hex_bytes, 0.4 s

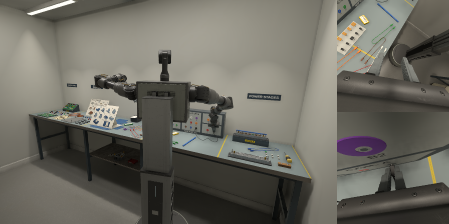R 511 573 1693, 21 88 42, 89 0 -45, 11. L -327 248 1625, 63 75 -20, -15 -13 -98, 44. Base. Camera 659, 0 21 98, 100 -1 0

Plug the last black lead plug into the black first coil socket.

82C80080E7FD80C7F8FFF8008008008008008009AB7FB8007FD
